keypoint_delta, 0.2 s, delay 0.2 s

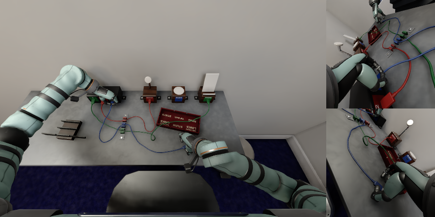R 92 548 158, -5 100 -6, -37 3 93, 16, tips 14 20 90, 14 60 91, 5 37 62. L -256 525 362, 0 100 0, -100 0 5, 0, tips 16 -31 91, 16 -43 92, 6 -37 55. Base. Head 0 50. Camera 556, 0 84 54, 100 0 0

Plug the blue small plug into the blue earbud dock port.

R500514500501501499501501499t500500500i500500500m500500500 L500500500t500488493i503512492m500499498 B500500500
